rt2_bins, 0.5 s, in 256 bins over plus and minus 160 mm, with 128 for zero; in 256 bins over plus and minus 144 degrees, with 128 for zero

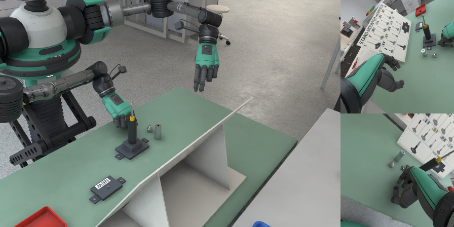R 404 72 5, 3 6 -100, 100 0 3, 10, tips 17 29 106, 18 64 108, 7 44 74, -10 40 66, -22 39 59. L 566 263 173, 1 -1 -100, -58 82 -2, 38, tips 15 -20 124, 24 -73 125, 6 -73 125, -9 -40 66, -21 -39 60. Base. Camera 1066 -528 656, -51 66 -55, 76 64 6

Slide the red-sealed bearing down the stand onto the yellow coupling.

0 127 128 122 128 128 128 247 128 129 128 129 125 128 128 128 128 128 128 128 128 128 128 128 128 128 128 128 128 155 128 128 128 128 128 128 128 128 128 128 128 128 128 128 128 128 128 128
